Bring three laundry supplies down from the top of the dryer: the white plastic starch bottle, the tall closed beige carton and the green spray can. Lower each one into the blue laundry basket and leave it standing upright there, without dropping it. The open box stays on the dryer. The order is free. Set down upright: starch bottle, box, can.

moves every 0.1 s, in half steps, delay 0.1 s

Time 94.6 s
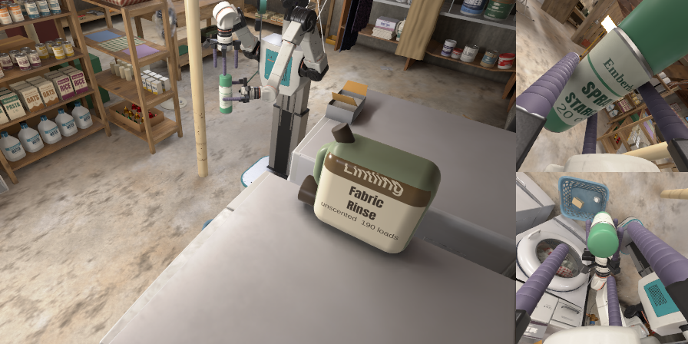C541 R466672635500600500413500550100e474640729 L460705638401500484492413549093e561623689

R503500507
R503500507
hold
hold
R499516507e496500501
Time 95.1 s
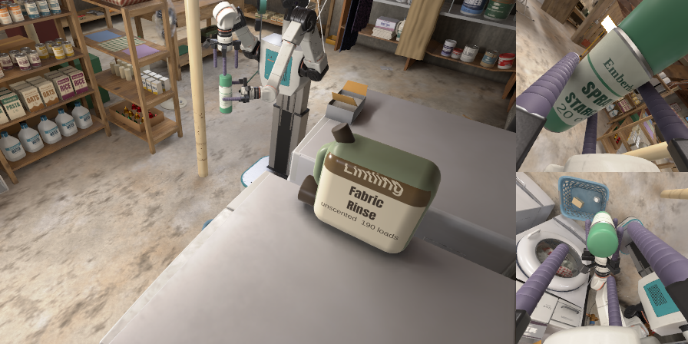C541 R466672635500600500413500550100e473639729 L460705638401500484492413549093e561623689

R499534509
R501538508
R500536506
R500538504
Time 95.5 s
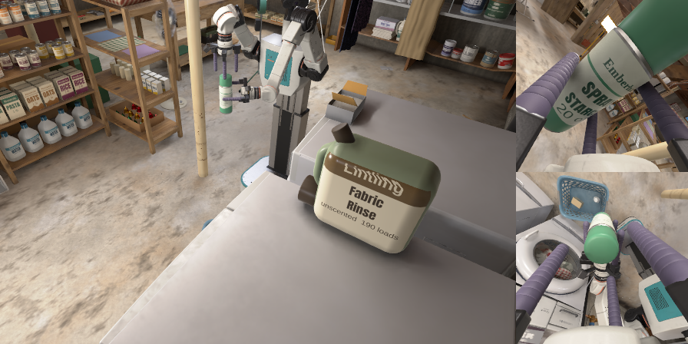C541 R466678636500600500413500550100e471638732 L460705638401500484492413549093e561623689

R501538504
R501536504
R501528504
R502514506
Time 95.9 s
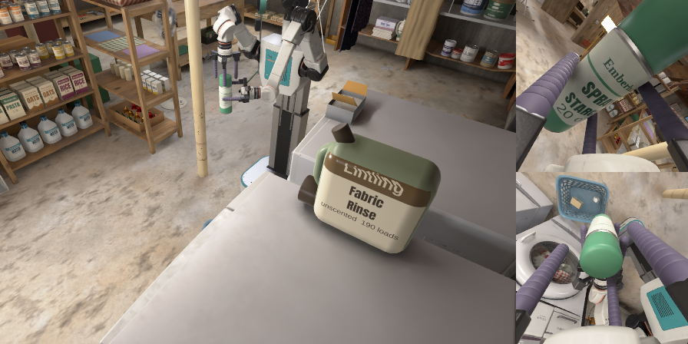C541 R466687636500600500413500550100e466638734 L460705638401500484492413549093e561623689

hold
R501498504
R501498504500500500460
R501498504500500500460
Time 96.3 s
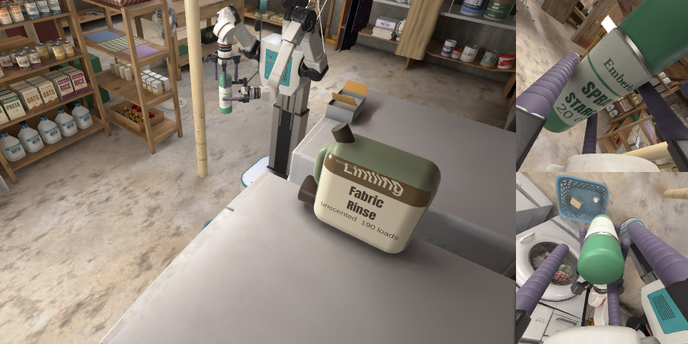C541 R466689636500600500413500550100e465638734 L460705638401500484492413549093e561623689

R500498504500500500460
R500498504500500500460
R501498504500500500460
R501498504498500501490
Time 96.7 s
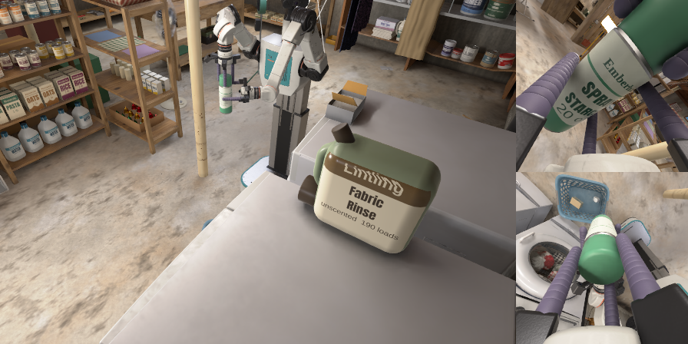C541 R466689636500600500413500550062e465638734 L460705638401500484492413549093e561623689

R502498506498500501490
R500498506500500500490
hold
hold
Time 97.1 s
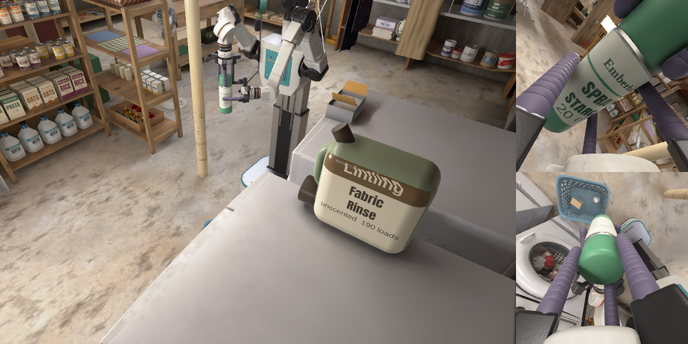C541 R466689636500600500413500550061e465638735 L460705638401500484492414550093e561623689

R501498504
hold
hold
hold
hold
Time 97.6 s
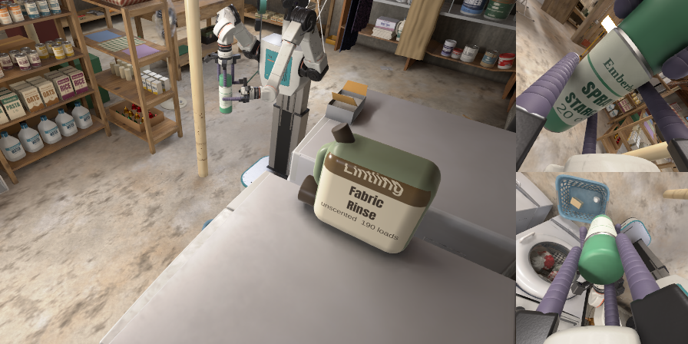C541 R466689636500600500413500550061e465638734 L460705638401500484492413549093e561623689

R501498504
hold
hold
L501498504500498500523
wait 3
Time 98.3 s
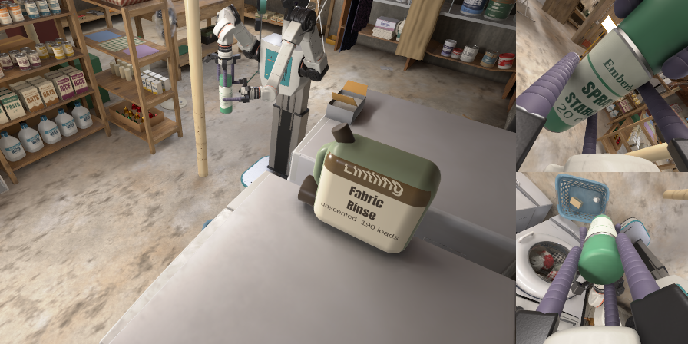C541 R466689636500600500413500549061e466638734 L460705638401500484492413549094e561623689

hold
hold
L513498506
L534498510
